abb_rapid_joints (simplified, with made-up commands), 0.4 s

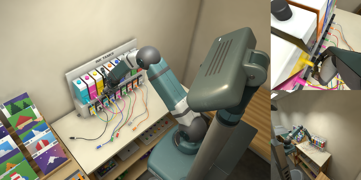R joints 3 46 99 17 107, 658 -7 150, 46 55 -70, -8 -76 -65, 0, tips 15 38 105, 19 52 108, 7 45 63. Torso joints 788. Base. Camera -109 531 1197, 46 -50 -74, -73 -68 1
MoveAbsJ [3.4,45.6,99.2,16.9,107.4], v10, fine, tool0;
g_MoveTo 0.0;
Set_thumb [14.6,38.0,105.2];
Set_index [19.0,52.0,107.9];
Set_middle [6.8,44.9,62.9];
Set_torso [787.9];
Set_base [0.0,0.0,0.0];

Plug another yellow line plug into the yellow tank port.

MoveAbsJ [3.4,44.8,100.8,15.5,107.2], v20, fine, tool0;
g_MoveTo 10.2;
Set_thumb [16.8,27.0,107.3];
Set_index [17.1,67.1,107.9];
Set_middle [5.9,43.4,69.9];
Set_base [0.8,0.0,0.0];
